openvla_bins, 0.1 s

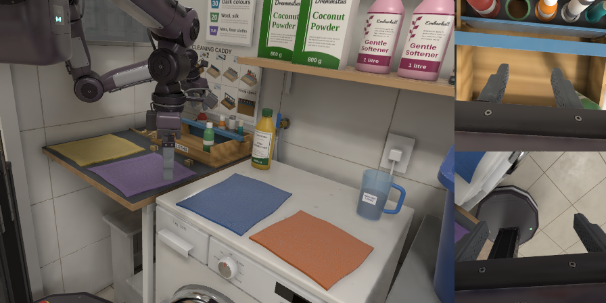R -131 25 700, -9 93 35, 19 36 -91, 110. L -114 -188 1302, 16 78 60, 77 28 -57, 54. Base. Camera 1321, 8 -93 -35

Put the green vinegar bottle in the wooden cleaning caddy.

128 128 128 128 128 128 255 131 133 115 127 127 129 119 128 128 128
